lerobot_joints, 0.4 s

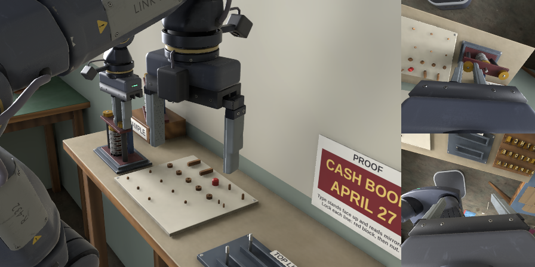R joints -5 -24 1 103 -20 102 3, 231 -306 300, 0 0 -100, 0 -100 0, 110. L joints 7 40 29 77 -38 77 -159, 541 166 113, 0 0 -100, 14 99 0, 23. Torso joints 489. Camera -198 -657 567, 72 56 -41, 62 -79 0
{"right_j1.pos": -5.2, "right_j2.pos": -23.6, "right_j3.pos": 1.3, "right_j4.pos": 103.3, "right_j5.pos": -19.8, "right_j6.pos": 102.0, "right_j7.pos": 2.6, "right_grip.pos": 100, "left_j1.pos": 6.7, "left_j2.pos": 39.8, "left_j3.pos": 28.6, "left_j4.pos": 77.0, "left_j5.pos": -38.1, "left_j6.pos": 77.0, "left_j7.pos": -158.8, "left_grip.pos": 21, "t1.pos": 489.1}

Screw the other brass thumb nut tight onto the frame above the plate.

{"right_j1.pos": -5.2, "right_j2.pos": -23.6, "right_j3.pos": 1.3, "right_j4.pos": 103.2, "right_j5.pos": -19.8, "right_j6.pos": 102.0, "right_j7.pos": 2.6, "right_grip.pos": 100, "left_j1.pos": 6.7, "left_j2.pos": 39.8, "left_j3.pos": 28.5, "left_j4.pos": 77.1, "left_j5.pos": -38.1, "left_j6.pos": 76.9, "left_j7.pos": -158.7, "left_grip.pos": 31, "t1.pos": 489.1}
